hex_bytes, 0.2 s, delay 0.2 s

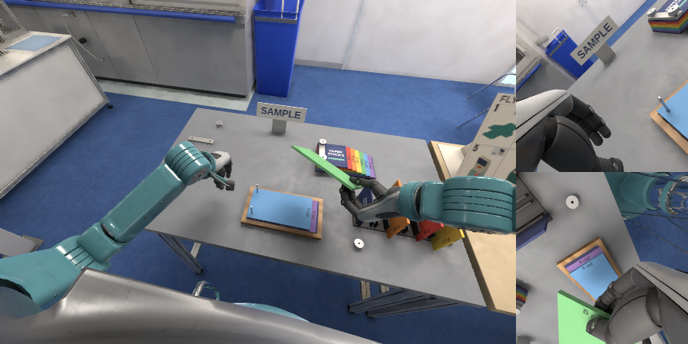R 218 411 280, -23 32 92, -43 81 -39, 0, tips 16 39 123, 21 54 123, 6 54 125. L -103 524 373, 0 100 0, -22 0 -98, 29, tips 15 -25 125, 21 -69 125, 4 -69 126. Base. Camera 634, 0 79 61, 100 0 0

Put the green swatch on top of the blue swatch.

7A18DE8B687365C636FFF800800800800800800800800800800800800800800800B17800800800800800800800800800800800800
